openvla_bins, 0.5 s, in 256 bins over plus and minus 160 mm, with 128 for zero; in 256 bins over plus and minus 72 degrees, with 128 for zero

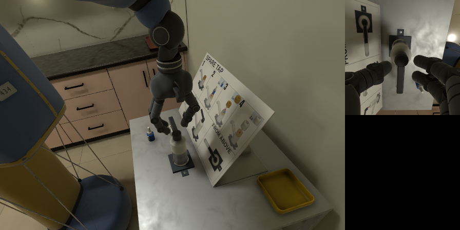R 7 25 555, 7 78 63, -97 20 -13, 36, tips 0 -30 176, 15 28 178, -15 28 178. Base. Camera 561, -12 -76 -63

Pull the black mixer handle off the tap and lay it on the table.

132 136 132 128 128 128 60 128 128 128 128 128 128 128 128 128 128 128 128
